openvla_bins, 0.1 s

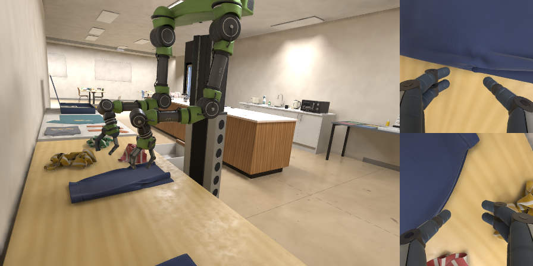R -518 94 1191, -33 94 2, -95 -33 0, 51, tips 0 -35 145, 12 34 146, -12 33 147. L -284 158 1053, -26 96 9, 73 14 67, 55, tips 0 37 145, 12 -35 147, -12 -35 146. Base. Camera 1309, 7 -98 -21

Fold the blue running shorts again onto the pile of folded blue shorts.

135 132 131 133 117 126 106 128 128 128 128 128 128 128 128 128 127 130 127 128 131 127 112 128 128 128 128 128 128 128 128 128 128 128 128
